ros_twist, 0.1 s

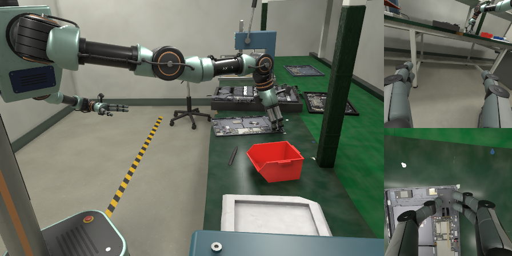R 717 -497 777, 25 -18 -95, -59 -81 0, 19, tips 0 -20 144, 12 16 146, -12 16 146. L 480 348 661, 51 -86 -9, -85 -51 14, 126, tips 0 75 145, 12 -74 147, -12 -74 147. Camera -78 -1029 1191, 56 72 -41, 78 -63 -4

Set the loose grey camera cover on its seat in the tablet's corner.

right_twist: {linear: {x: 0.000, y: 0.000, z: 0.000}, angular: {x: 0.00, y: 0.00, z: 0.00}}
right_gripper: {position: 0.004}
right_thumb: {thumb_x: 0.000, thumb_y: 0.000, thumb_z: 0.000}
right_index: {index_x: 0.000, index_y: 0.000, index_z: 0.000}
right_middle: {middle_x: 0.000, middle_y: 0.000, middle_z: 0.000}
left_twist: {linear: {x: 0.000, y: 0.000, z: 0.000}, angular: {x: 0.00, y: 0.00, z: 0.00}}
left_gripper: {position: 0.126}
left_thumb: {thumb_x: 0.000, thumb_y: 0.000, thumb_z: 0.000}
left_index: {index_x: 0.000, index_y: 0.000, index_z: 0.000}
left_middle: {middle_x: 0.000, middle_y: 0.000, middle_z: 0.000}
